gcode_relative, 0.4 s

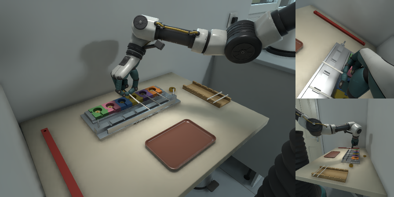R 556 -352 76, -10 13 -99, 77 64 1, 0, tips 18 37 106, 19 52 107, 7 44 65, -10 42 57, -21 41 52. Base. Camera 510 222 425, -3 -85 -53, -100 3 2

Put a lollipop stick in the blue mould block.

G91 G1 X2.9 Y-3.1 Z-40.6 A0.0 B0.0 C0.8 S0.0
